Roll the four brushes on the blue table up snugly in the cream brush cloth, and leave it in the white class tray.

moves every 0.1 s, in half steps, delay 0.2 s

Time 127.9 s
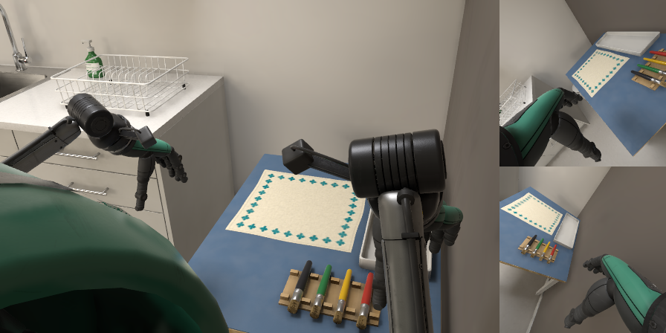C529 R539596353499600499555501583096t515488623i521606624m504606625r487607622l472604602e519597266 L450615438500600501445501417096t515512623i521394624m504394625r487393622l472396602e372590368

hold
B500501499
B500505496
B500511492
B500518487
B500523483
B500528479
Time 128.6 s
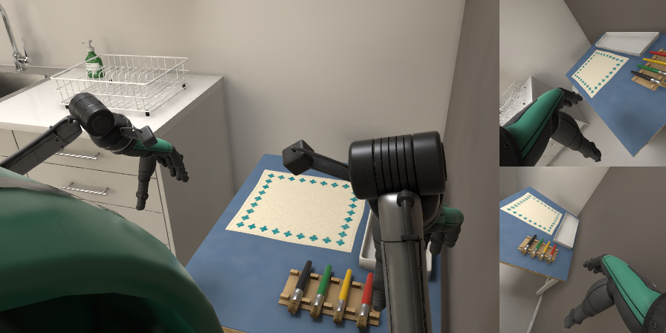C529 R538597353499600499556501583096t515488623i521606624m504606625r487607622l472604602e517597266 L451615439500600501444501417096t515512623i521394624m504394625r487393622l472396602e371590369

B500533476
B500539472
B500543469
B500547465
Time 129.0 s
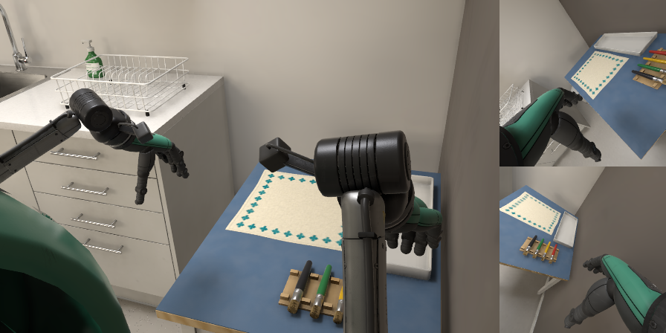C529 R532596353499600499561501579096t515488623i521606624m504606625r487607622l472604602e507597268 L450615444500600501439501420096t515512623i521394624m504394625r487393622l472396602e367590379

B501551463
B501554460
B501557458
B501559456
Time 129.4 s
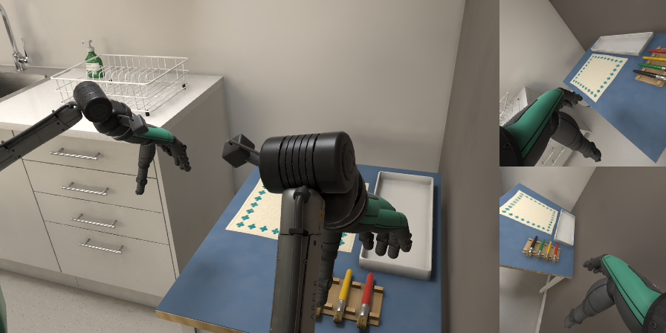C529 R523596354499600500568501573096t515488623i521606624m504606625r487607622l472604602e489597271 L449615452500600501432501426096t515512623i521394624m504394625r487393622l472396602e361590395

B502562455
B502562454
B501563454
B501563454
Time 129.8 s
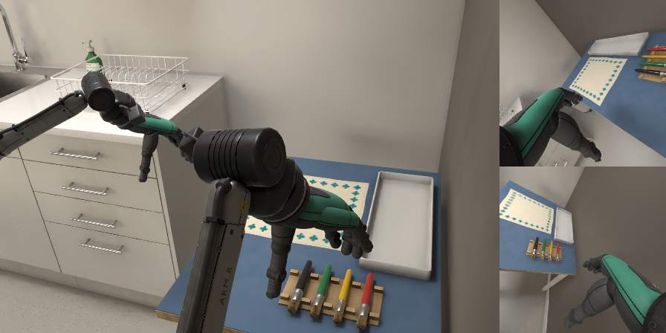C529 R511596357499600500576501565096t515488623i521606624m504606625r487607622l472604602e468597279 L450615463501600500424501435096t515512623i521394624m504394625r487393622l472396602e355590417

B501563454
B502562454
B501561455
L502500500 B501559457
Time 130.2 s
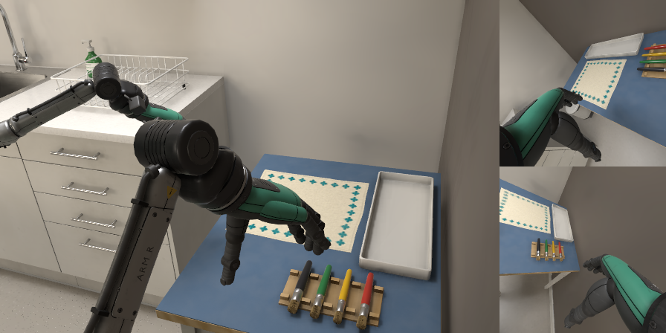C529 R499596362499600500584501554096t515488623i521606624m504606625r487607622l472604602e446597290 L451615475501600500416501445096t515512623i521394624m504394625r487393622l472396602e352590441

B501556459
B501553461
B501549463
B500545466
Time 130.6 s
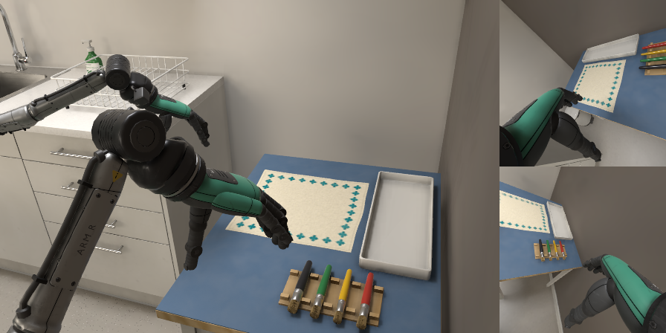C529 R488596368499600500590501544096t515488623i521606624m504606625r487607622l472604602e426597302 L454615486501600500410501456096t515512623i521394624m504394625r487393622l472396602e351590464

B500541470
B500537474
B500531477
B500526481
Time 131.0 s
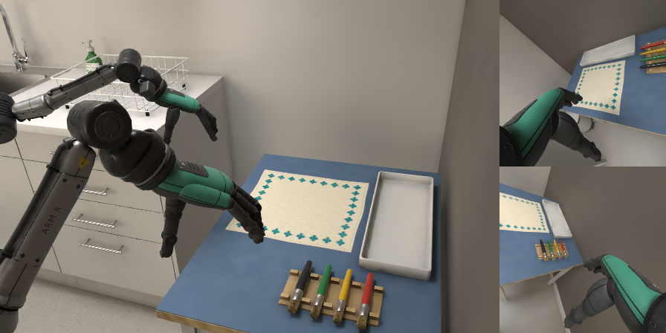C529 R480596373499600500594501535096t515488623i521606624m504606625r487607622l472604602e412597314 L458615494501600500406501465096t515512623i521394624m504394625r487393622l472396602e353590482

B500520485
B500515489
B500509493
B500505496
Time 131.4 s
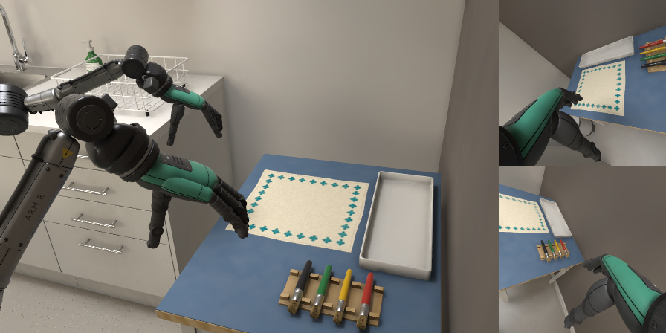C529 R475596377499600500596501530096t515488623i521606624m504606625r487607622l472604602e405597321 L460615499501600500405501470096t515512623i521394624m504394625r487393622l472396602e355590493

B503506495
B507514490
B512524482
B517534475
